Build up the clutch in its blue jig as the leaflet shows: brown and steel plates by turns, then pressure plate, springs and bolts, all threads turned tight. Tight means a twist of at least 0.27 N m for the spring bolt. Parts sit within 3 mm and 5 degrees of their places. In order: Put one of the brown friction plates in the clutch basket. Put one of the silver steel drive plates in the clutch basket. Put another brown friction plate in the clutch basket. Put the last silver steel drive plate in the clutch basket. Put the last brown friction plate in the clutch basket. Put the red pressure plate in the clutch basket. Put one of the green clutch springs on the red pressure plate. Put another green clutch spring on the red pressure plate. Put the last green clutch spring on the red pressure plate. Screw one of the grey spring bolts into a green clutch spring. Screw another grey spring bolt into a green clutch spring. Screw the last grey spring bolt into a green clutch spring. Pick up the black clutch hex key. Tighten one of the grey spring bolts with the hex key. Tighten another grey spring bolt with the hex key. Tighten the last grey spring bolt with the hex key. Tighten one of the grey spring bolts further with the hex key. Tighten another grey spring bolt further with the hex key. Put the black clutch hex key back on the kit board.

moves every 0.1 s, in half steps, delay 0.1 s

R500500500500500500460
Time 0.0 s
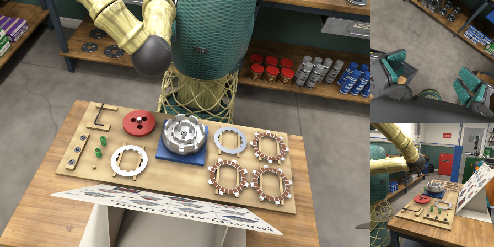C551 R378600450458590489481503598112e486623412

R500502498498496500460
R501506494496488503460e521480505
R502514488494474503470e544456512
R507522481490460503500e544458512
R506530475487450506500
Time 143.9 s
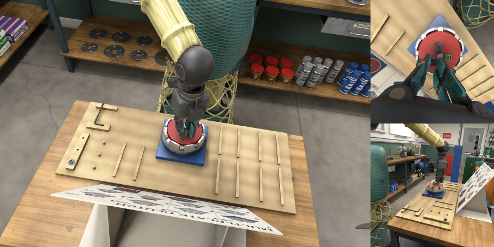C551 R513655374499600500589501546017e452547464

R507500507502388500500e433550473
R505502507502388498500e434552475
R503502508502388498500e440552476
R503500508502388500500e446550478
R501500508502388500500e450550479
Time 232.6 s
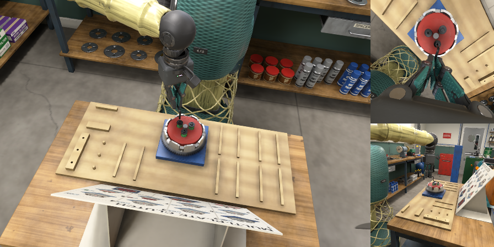C551 R503646395503600503409504459004e402587459

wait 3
R504500499500504500500
R506502501498508502500
R508506501498510502500
R508508501498512502500
R504510499498510502500
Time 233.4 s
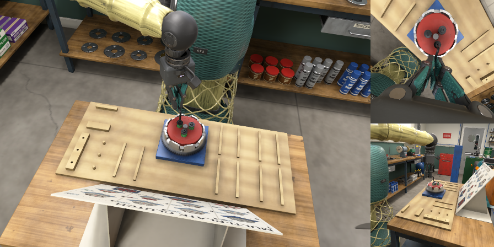C551 R505647395502600502407503464004e403586459

R504510501498506500500
R502508502
R500506500
hold
hold
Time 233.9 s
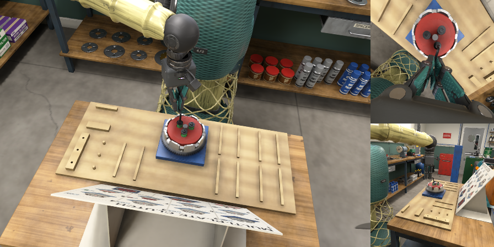C551 R505649395502600500405502469004e403585459

hold
R500504498502490502500
R498504498502484502500
R502504500502502500500
R507502503500524500500e502496500
R510500503500528500500
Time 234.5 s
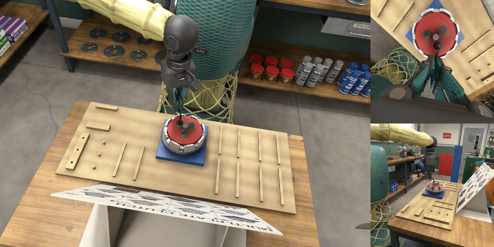C551 R505649395501600501406502465004e403586458

R508500501500520500500
R502500500502502500500
R496500499500486500500
R496500499500486500500
hold
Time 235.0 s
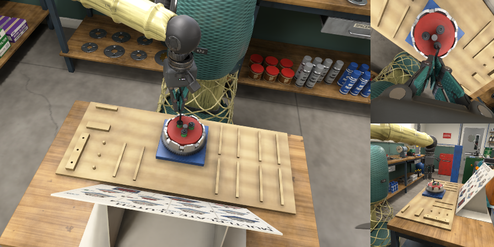C551 R506649395501600501403501474004e404585458

hold
R508498503500518500500
R515498504500538500500
R523498503498556500500e520474501
R526500500498568500500
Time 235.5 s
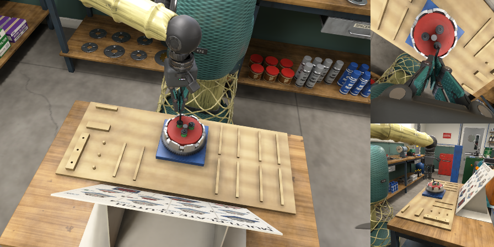C551 R507649395501600501401501485004e405583458

R528498496500572500500
R527498494500572500500
R527498490498572500500e533466503
R525500488496572501500e533468501
R522498485498574498500e535466503
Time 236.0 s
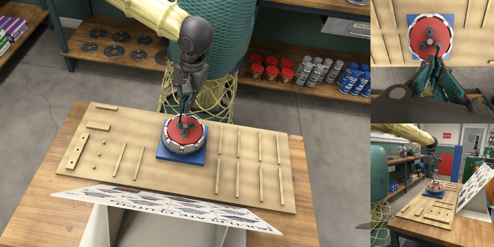C551 R514649394501600500413501549004e414573459

R519498481498574498500e539462504
R517498479498574500500e541464504
R515498478498572502500e543464504
R510498474498574500500e543466506
R506498475496574501500e544464508
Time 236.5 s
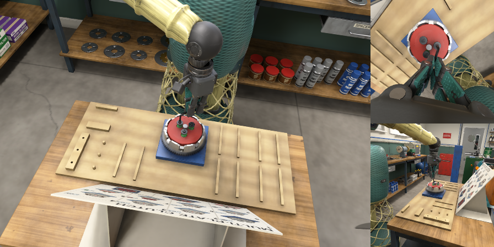C551 R519649389501600500463501593004e425564459

R502498473496574503500e542466508
R498498474498574502500
R494498475498574502500
R492498475498574502500
R489498477499574504500e544470512
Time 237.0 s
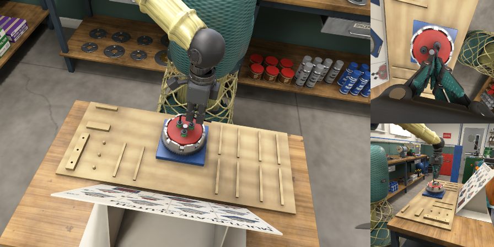C551 R519649381501600499530501595004e435556461

R485498478499574504500e540472512
R481498481498574502500
R479498483498576502500
R478498487501574504500
R476498489501574504500e541474516
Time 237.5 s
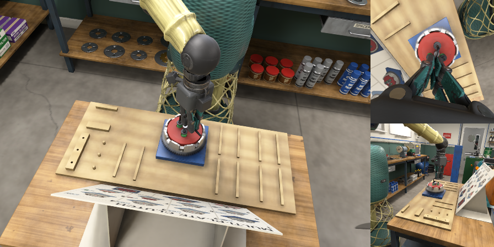C551 R515649376500600498584501555004e445549464

R475498494500574502500e537476519
R473498498500576502500e539474520
R472498502501576504500e542472522
R475498506501574504500e544472522
R475498510500574502500e544472524
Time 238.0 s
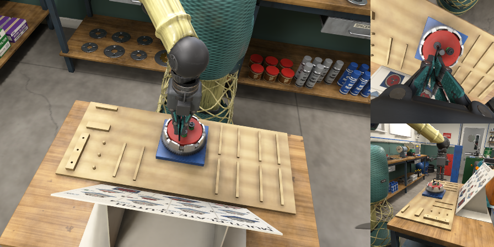C551 R508649374499600499599501490004e455543469

R475498512500574502500e546474526
R476498516500576502500e548476527
R479498519500576502500e553476529
R483498523500576502500e555476528
R485498522500572502500
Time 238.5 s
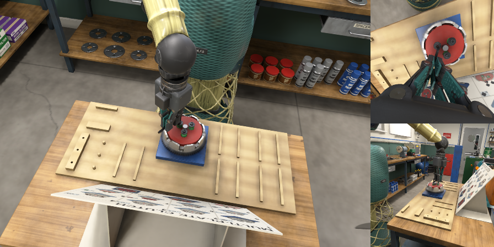C551 R501649377499600500570501429004e466536476

R489498522502560502500
R494498517502546502500
R496496513500534502500
R497496510500524502500
R499496506500514502500
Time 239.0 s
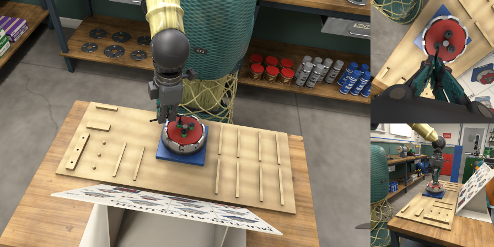C551 R499649381499600501529501404004e477532482

hold
hold
R501498504500508502500
R501498506500512502500
R499498506500514502500
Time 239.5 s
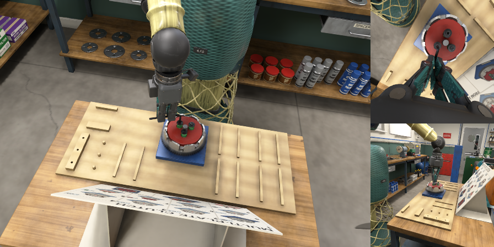C551 R498649382499600501522501402004e479531483

R499498506500516500500
R499498506500516500500
R501498506500514502500
R501498506502514502500
R501498506502516502500
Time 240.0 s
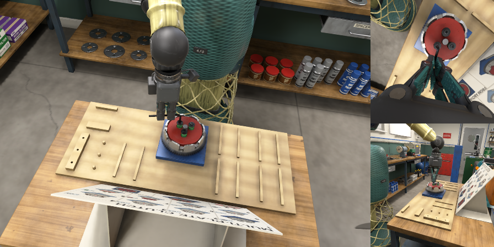C551 R498649383499600501510501401004e482530484

R501498508500518502500
R500498502500498500500
hold
hold
R500498502
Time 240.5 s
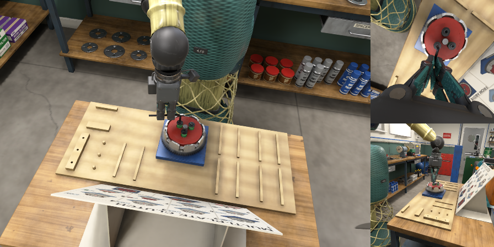C551 R498650383500600502509502400004e482530484

hold
hold
R501498504500504500500
R499498506500506502500
R499498508502508502500
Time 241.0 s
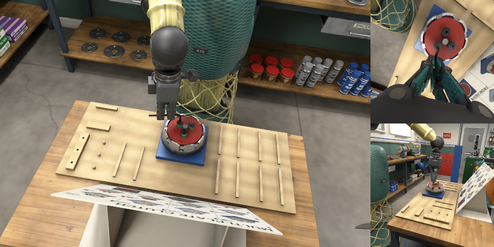C551 R498650383500600501509501400004e482530484

R499498508502508502500
hold
hold
R500498500502486502500
R501498492502470502500
R501496492500474500500
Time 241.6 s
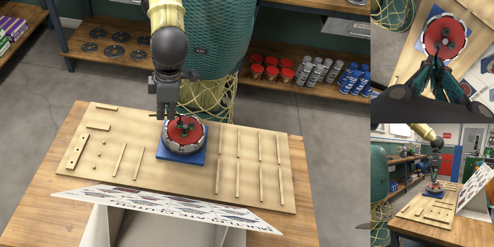C551 R498649383499600502511502401004e482531484

hold
R500490500
R502484500500494500500
R504484489502474500500
R509494478502450500500e456514476
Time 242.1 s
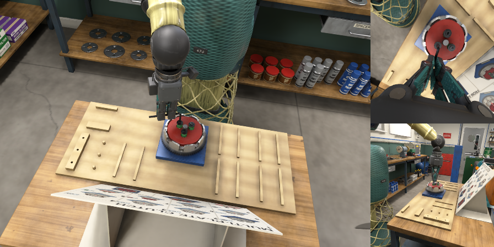C551 R499647382499600501523501403004e479531484

R517502467502418500500e436526461
R527500462500394500500e424534452
R537500464500384498500e426540450
R542500472500382498500e434542451
R546500481500382498500e439542456
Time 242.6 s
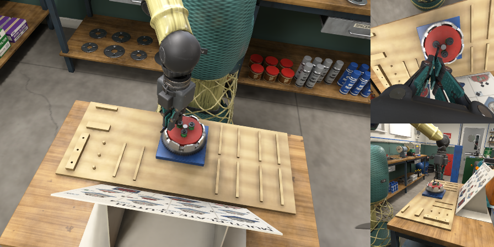C551 R504646374498600501585502448004e463538473

R547500491502382498500e443542458
R546500499502382498500e446544461
R546500507500382498500e446544465
R539500517500382498500e445544472
R534498523500382500500e446542474
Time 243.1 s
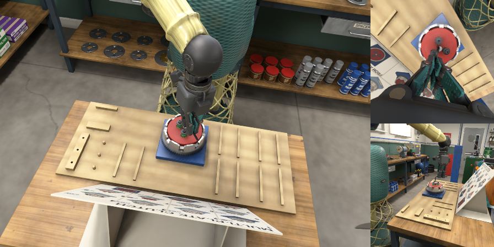C551 R516647372499600499585502553004e448549463

R527500530502382500500e444544476
R517500534502382500500e443546480
R507500535502384498500e437550485
R497500537504384497500e437552485
R489500532504384499500e437552487
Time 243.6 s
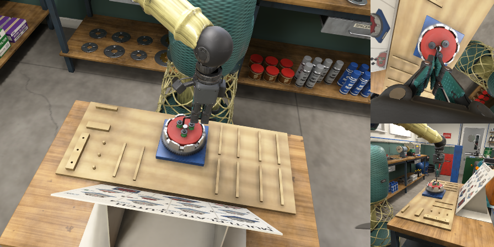C551 R522646379500600498502502600004e433561457

R484500527502388500500e442552488
R483500521502408500500e452546493
R484500513502430500500e465534495
R491500505500460500500e481520497
hold
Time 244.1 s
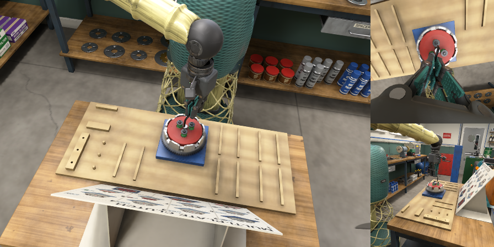C551 R518646387502600500416502554004e419573455

hold
hold
hold
hold
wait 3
R500500500500498500500
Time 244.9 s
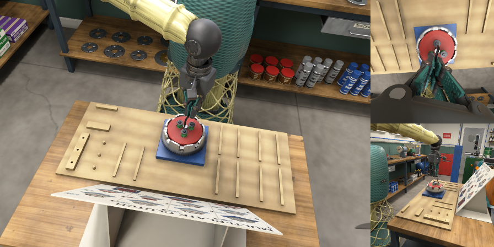C551 R517646387502600500413502549004e419574455

R500502498500496498500
R499506496499496496500
R499510496499496496500
R500510498
R500510500
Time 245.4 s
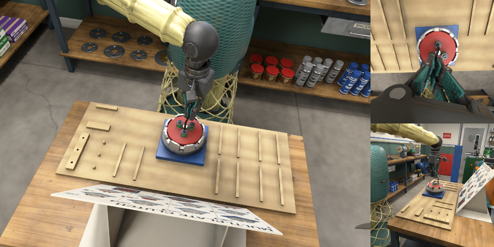C551 R517648386504600499411504546004e417576454

R500508500498500500500
hold
hold
R500506498
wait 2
R498506500502490498500
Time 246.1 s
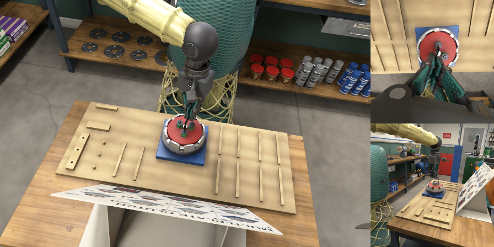C551 R517648386504600498411504546004e417576454

R496506501502484498500
R500506500502502500500
R508506497502522500500
R509506495502528500500
R505506493502520500500e507500495
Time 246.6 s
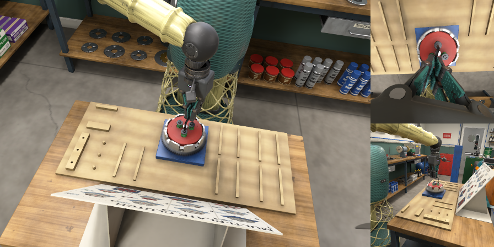C551 R518649386504600498413504550004e417575455

R500506498502502500500
R496506501502488500500
R498502502502488498500
hold
hold
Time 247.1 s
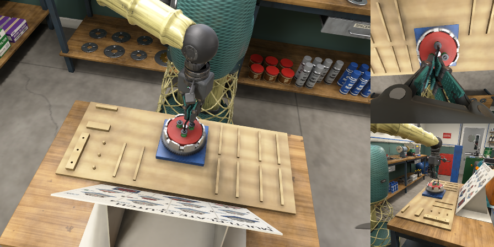C551 R517649386504600499413504549004e417576454

R508500497500518500500
R513500492500538500500
R518500487500554500500e530474500
R520498483498566500500e536470501
R517498479498572500500e541466502
